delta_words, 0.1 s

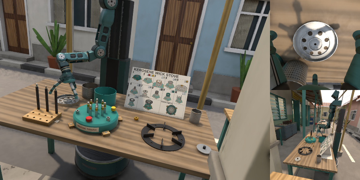R -407 536 1159, 0 100 0, -75 0 66, 148, tips 0 -107 137, 93 54 138, -93 54 138. Base. Camera 595, 4 36 93, 99 -12 0

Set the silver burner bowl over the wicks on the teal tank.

R left 1 down 19 away 1t500505505i491495506m505497503 B500500500
